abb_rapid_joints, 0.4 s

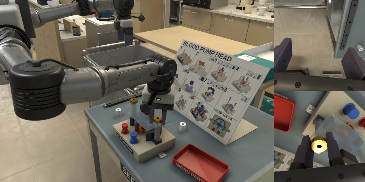R joints 112 81 -118 101 92 -83 -36, 442 -520 138, 0 0 -100, -82 57 0, 27. L joints 97 14 -84 89 97 -97 75, 520 -7 250, 0 0 -100, 0 -100 0, 94. Torso joints 323. Base. Camera 155 -1045 563, 33 81 -48, 92 -38 -1
T_ROB_R: MoveAbsJ [111.5,80.8,-117.7,101.4,92.0,-82.8,-35.6], vmax, fine, tool0;
T_ROB_R: g_MoveTo 26.8;
T_ROB_L: MoveAbsJ [96.7,14.2,-84.4,88.7,96.5,-97.4,75.3], vmax, fine, tool0;
T_ROB_L: g_MoveTo 94.0;
Set_torso [323.4];
Set_base [0.0,0.0,0.0];

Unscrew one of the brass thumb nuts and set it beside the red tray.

T_ROB_R: MoveAbsJ [112.5,80.9,-118.2,101.3,92.2,-83.3,-85.5], vmax, fine, tool0;
T_ROB_R: g_MoveTo 0.0;
T_ROB_L: MoveAbsJ [96.8,14.1,-84.4,88.7,96.6,-97.4,75.3], vmax, fine, tool0;
Set_base [0.0,0.1,0.0];
